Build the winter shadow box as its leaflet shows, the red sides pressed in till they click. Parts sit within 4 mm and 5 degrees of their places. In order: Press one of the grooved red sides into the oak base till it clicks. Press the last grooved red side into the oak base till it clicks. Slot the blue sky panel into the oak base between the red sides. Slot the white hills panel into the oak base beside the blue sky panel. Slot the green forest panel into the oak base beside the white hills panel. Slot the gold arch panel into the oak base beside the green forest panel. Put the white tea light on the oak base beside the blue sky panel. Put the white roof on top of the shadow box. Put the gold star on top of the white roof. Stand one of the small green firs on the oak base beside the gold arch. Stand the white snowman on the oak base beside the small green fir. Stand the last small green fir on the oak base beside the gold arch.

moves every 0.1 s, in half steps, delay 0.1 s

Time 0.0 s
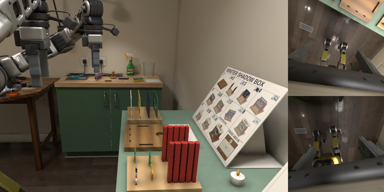C517 R433533383500600500528500404110e433512319 L452537454500600500527500404110e406514500

hold
R500494500 L500494500
R500482500e500482500 L500482500e500482500
R500466500e500464500 L500464500e500464500
R500454500e500456500 L500454500e500454500
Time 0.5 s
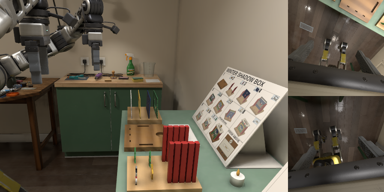C517 R433529383500600500528500404110e433508319 L452533454500600500527500404110e406510499

R500448500e499454503 L500450500e501454497
R500452500e499456503 L500454500e501456497
R500460500e500460500 L500458500e500458500
R500468500e501462497 L500468500e501462504
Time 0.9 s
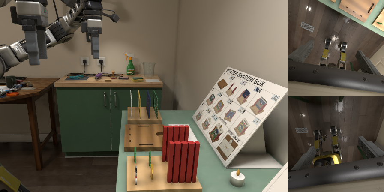C517 R433518383500600500528500404110e433498319 L452522454500600500527500404110e406500499

R500482500e499474496 L500482500e501476504
hold
hold
hold
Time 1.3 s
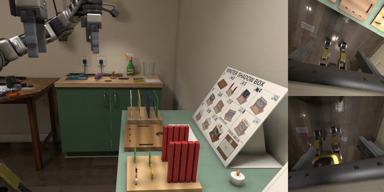C517 R433516383500600500528500404110e433495319 L452520454500600500527500404110e406497500

hold
hold
R500500500 B505500498
B515500495
B528500490
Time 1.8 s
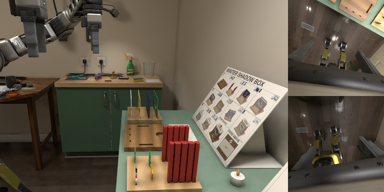C517 R434516383500600500528500404110e435495319 L453520454500600500527500404110e409497500

B541499486
B551499482
B557499480
B560499479
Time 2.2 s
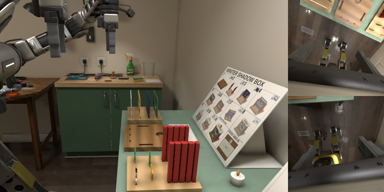C517 R452516384500600500523500403110e451495320 L474520454500600500522500403110e434497502

B560499479
B557499480
B551499482
B542499485
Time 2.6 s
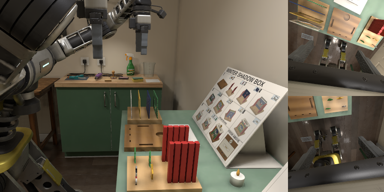C517 R476516384500600500517500401110e470495321 L502520453500600500516500401110e464497503

B530500489
B517500494
hold
hold
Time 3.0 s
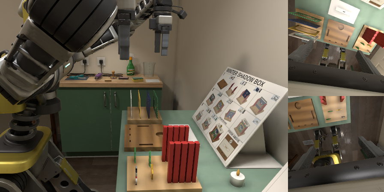C517 R486516384500600500514500401110e477495320 L515520452500600500513500401110e475497503

R504508502500508500500e493496497 L494506513500492500500e491496516 B500500500
R513518506500516500500e488490496 L494516528500484500500e481490532
R523528509500526500500e488490496 L493524543500474500500e471486546
R527534508500532500490e492490498 L488528554500468500460e462486554
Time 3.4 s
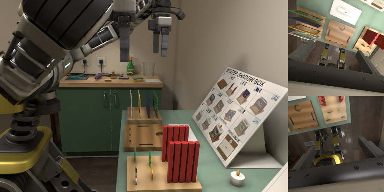C517 R488519384500600500506500400110e475493320 L514523456500600500522500402110e471495509

R528536510500536500500e498496501 L487530559500466500460e457484555
R529538512500536500500 L489532560500464500460e460494551
R529538512500536500500 L489532560500464500460e466508549
R528538510499536498500 L487532559500464500461e469516547
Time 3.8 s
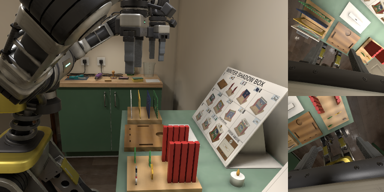C517 R494527387499600500478500402100e476493321 L511530469500600500547500412051e462495521

R528536510501534497500 L487532559500464500500e468518545
R529536512502534499500 L487532559500464500500
R531538511500536500500 L487532559500466500500
R531538511500536500500 L488532558500466500500
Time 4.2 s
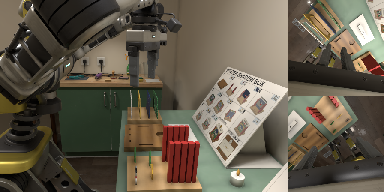C517 R501535389500600500453500412100e479495322 L508537482500600500569500428026e455499531

R528538510500536500500 L488532558500464500500
R528538510500536500500 L487532559501464502500
R528536510500534500500 L488532561501464502500
R529536512500534500500 L488532561500466500500
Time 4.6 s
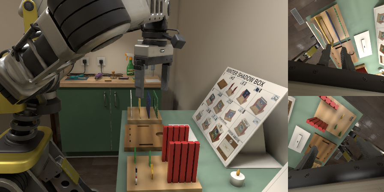C517 R507544391499600500430499428100e482497325 L505544495500600500586500449026e447504538

R529538512501536497500e512502514 L487530559500466500500
R528538510501536497500e511500517 L487532559500464500500
R528536510500534500500 L488532558500464500500
R528538510500534500500 L488532558500464500500e465516519
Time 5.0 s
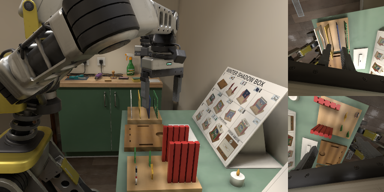C517 R513552394500600500414500450100e485498329 L502551508500600500597500475026e439510544

R529538512500536500500 L488532558500466500500
R528538510500536500500 L487530557502468499500
R528538510502534499500 L489524545500472500500
R528534510501534497500 L494516531501480502500
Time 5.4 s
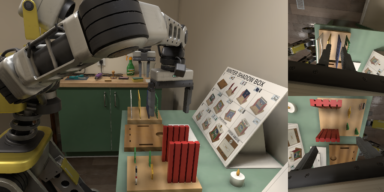C517 R520561396499600500403499475100e489500332 L499558521500600500600500500026e432514547

R522528507500528500500 L498508516
R516520506500518500500 L499502506502498499500
R508510502500510500500
R503502501
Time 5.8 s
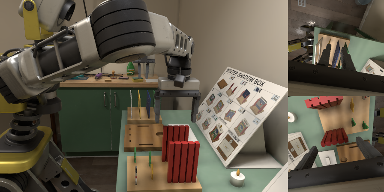C517 R524566398499600500400499493100e491502335 L498559524500600500600500507026e431515548

hold
hold
R500514500
R500530500
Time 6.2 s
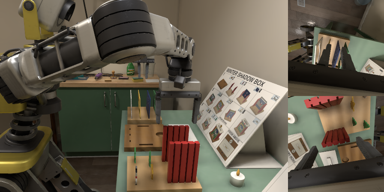C517 R524567398500600500400500494100e491502335 L498559524500600500600500507026e431515548

R500542500
R500546500
R500540500
R500532500501498497500e503508501
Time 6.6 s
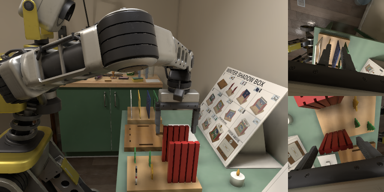C517 R524577398499600500400499494100e493506335 L498559524500600500600500506026e431515548

R500518500e501502502
R500504500500500500500e499496503 L500500500
R500500500e500500500
R500500500500500500460
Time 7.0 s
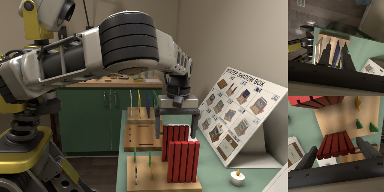C517 R524579398500600500400500493100e493506336 L498559524500600500600500506026e431515547

R500500500500500500460
R500500500500500500460
R500500500500500500490
R500500500500500500490
R500500500500500500490
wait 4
R500482500
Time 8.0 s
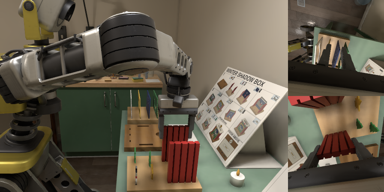C517 R524579398500600500400500493077e493506336 L498559524500600500600500506026e431515547

R498462504
R490448528
R480448557
R472464577
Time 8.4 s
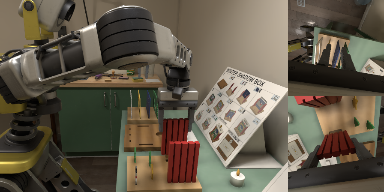C517 R523571402500600500400500493077e493502339 L498559524500600500600500506026e431515547

R468482589e516478571
R465496595e516484578
R465502598e514490582
R465504598
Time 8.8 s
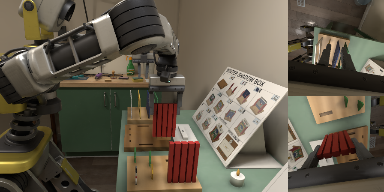C517 R515567422500600499400500493077e496499356 L498559524500600500600500506026e431515547

R463504597
R463504597
R465504595
R465506595
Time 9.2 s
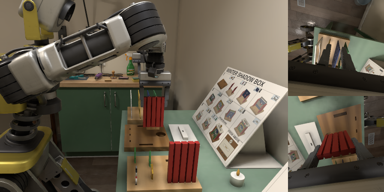C517 R507568443500600499400500493077e497499376 L498559524500600501600500506026e431515547

R467512592
R474522573
R482526548
R491520523
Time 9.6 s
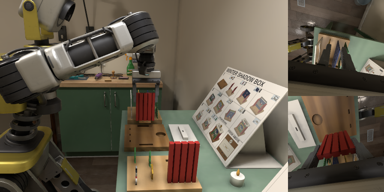C517 R500572461500600499400500493077e494503392 L498559524500600500600500506026e431515547

hold
hold
hold
R500500500
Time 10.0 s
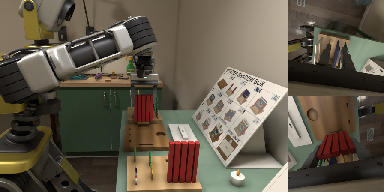C517 R500573463500600500400500493077e494504392 L498559524500600500600500506026e431515547

hold
R500502500
R500508500
R500514500
R500516500
R500512500
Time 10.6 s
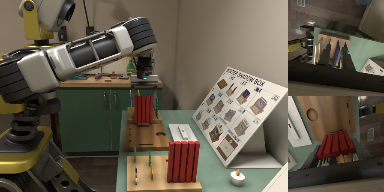C517 R500576463500600500400500493077e494505393 L498559524500600500600500506026e431515547

R499506498
R500502500
hold
hold
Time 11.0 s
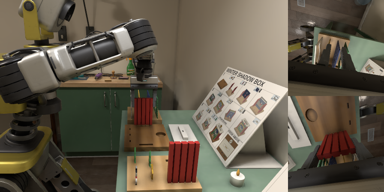C517 R500577463500600500400500493077e495506393 L498559524500600500600500506026e431515547

R500506500
R500512500e499500506
R500514500
R500512500
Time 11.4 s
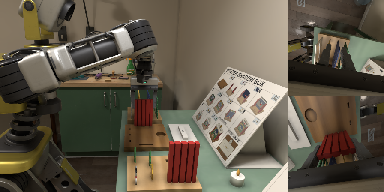C517 R500579463500600500400500493077e494506393 L498559524500600500600500506026e431515547

R500510500
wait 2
R498502501
R498496501
hold
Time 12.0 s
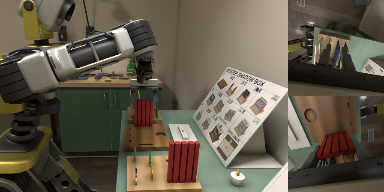C517 R500579462500600500400500493077e495506393 L498559524500600500600500506026e431515547

hold
hold
hold
R500496500500500500522
hold
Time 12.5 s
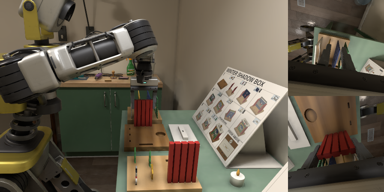C517 R500579463500600500400500493077e495506393 L498559524500600500600500506026e431515547

hold
hold
hold
hold
R502482499
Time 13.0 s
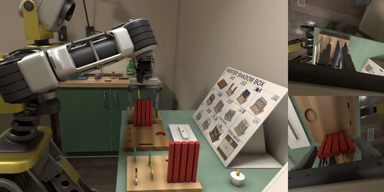C517 R500578463500600500400500493099e495506393 L498559524500600500600500506026e431515547

R500464500
R500452500 L500500500
R503450493
R512460463
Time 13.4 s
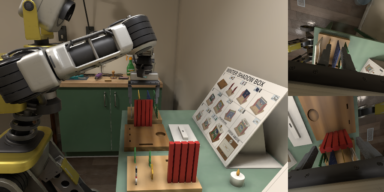C517 R500570462500600500400500493099e494501391 L498559524500600500600500506026e431515547

R518474430
R525486411
R528496405
R528500402e503490411
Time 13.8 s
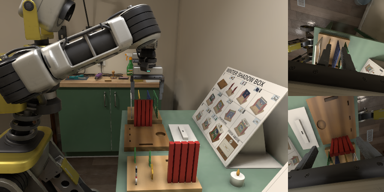C517 R504565447500600501400500493099e496498373 L498559524500600500600500506026e431515547

R527502400
R527502403
R527502403
R527502403
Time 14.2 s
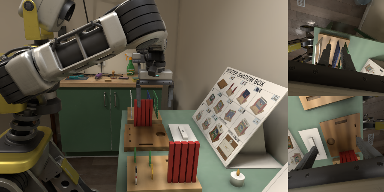C517 R511565425500600501400500493099e495498353 L498559524500600500600500506026e431515547

R528502402
R528502402e475508423
R527502403e470508426
R527502403e469512432
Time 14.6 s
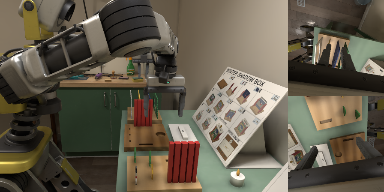C517 R517566404500600500400500493099e490500335 L498559524500600500600500506026e431515547

R528502402
R529502403
R525502408
R520502426
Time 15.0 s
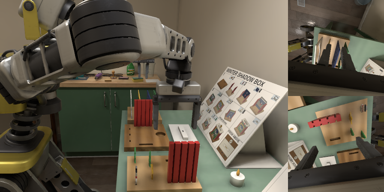C517 R523566382500600501400500493099e483505321 L498559524500600500600500506026e431515547

R514502450
R507502474
R502500492
hold
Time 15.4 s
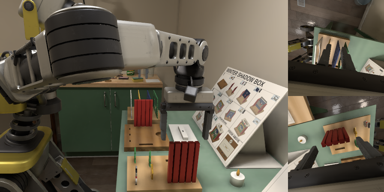C517 R526567373500600500400500493099e480507317 L498559524500600500600500506026e431515547

hold
hold
R501514502
R501530502
R500542500
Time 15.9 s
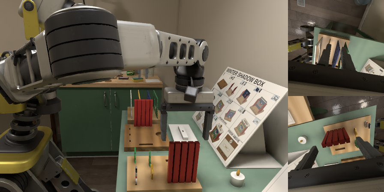C517 R526569373500600500400500493099e481508317 L498559524500600500600500506026e431515547

R500544500e506510501
R500540500e504506502
R500532500
R500518500
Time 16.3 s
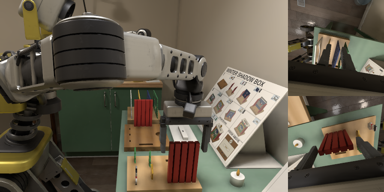C517 R526578373500600500400500493099e482510318 L498560524500600500600500506026e431515547

hold
hold
R500500500500502500460
R500500500500502500460
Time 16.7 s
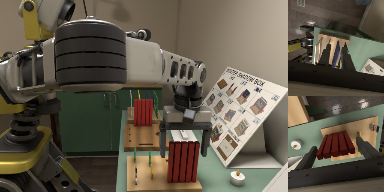C517 R526579373500600500400500493088e482510318 L498559524500600500600500506026e431515547

R500500500500500500460
R500500500500500500490
R500500500500500500490
R500500500500500500490
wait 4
R500482500
R499462503
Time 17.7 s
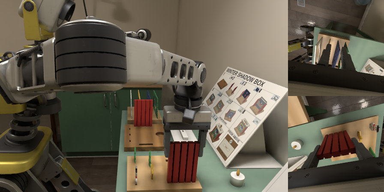C517 R526579373500600500400500493077e482510318 L498559524500600500600500506026e431515547

R495446525
R490444550
R484462573
R478488589
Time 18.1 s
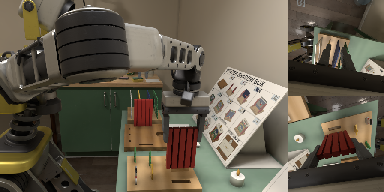C517 R525568381500600500400500494077e484505323 L498559524500600500600500506026e431515547

R471502597e535478563
R463504597e532478565
R456504592e527482562
R448506588e522486562
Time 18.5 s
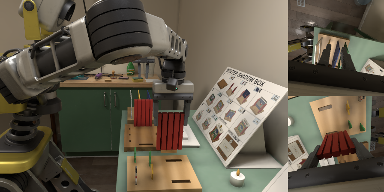C517 R517568401500600499400500493077e491500337 L498559524500600500600500506026e431515547

R443508584
R444510578
R456520560
R471528539
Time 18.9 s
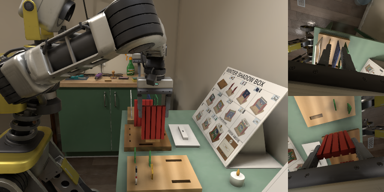C517 R505570419500600500400500493077e495499351 L498559524500600500600500506026e431515547

R486522519
hold
hold
R502500499
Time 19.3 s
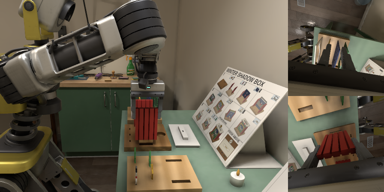C517 R502574423500600500400500493077e496500353 L498559524500600500600500506026e431515547

hold
hold
R500506500
R498514501
R498516501
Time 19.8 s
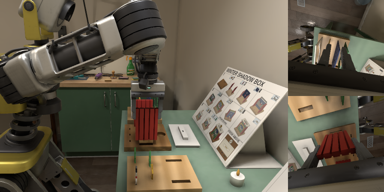C517 R502575423500600500400500494077e497500354 L498559524500600500600500506026e431515547

R501512502
hold
R500502500
hold
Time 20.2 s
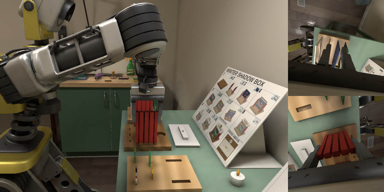C517 R502577423500600500400500493077e497501354 L498559524500600500600500506026e431515547

hold
R500506500
R500512500
R500514500
R500512500
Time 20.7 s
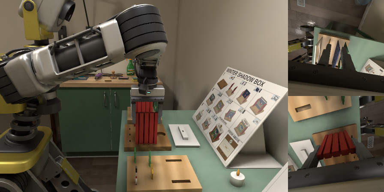C517 R502579423500600500400500493077e497502354 L498559524500600500600500506026e431515547

R500510500
hold
hold
R498502501
R498496501
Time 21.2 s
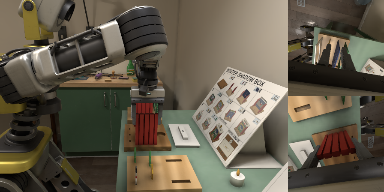C517 R502579423500600500400500494077e497502354 L498559524500600500600500506026e431515547

hold
R500496500500498500500
R500496500
hold
R500496500500500500522
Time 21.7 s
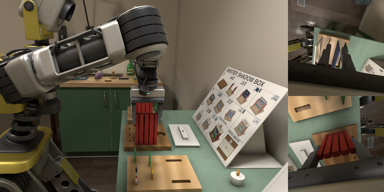C517 R502579423500600500400500493077e497502354 L498559524500600500600500506026e431515547

hold
R500498500
hold
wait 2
R500484500 L504506481
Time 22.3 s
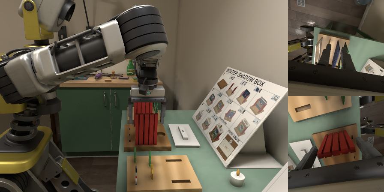C517 R502578423500600500400500493099e497502354 L498559524500600500600500506026e431515547

R500464500e491478497 L509514456
R500452500 L516522430
R500450493 L519528413
R504456466 L519528406e554482473
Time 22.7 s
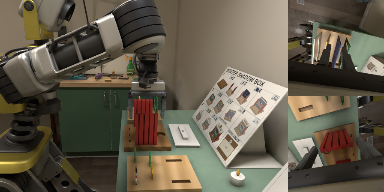C517 R502570423500600500400500493099e495497353 L501563512500600501600500506026e439513545

R508464437500500500461 L517528407
R510474414 L515522425
R512482406 L511516447
R512488403e459508414 L505508475
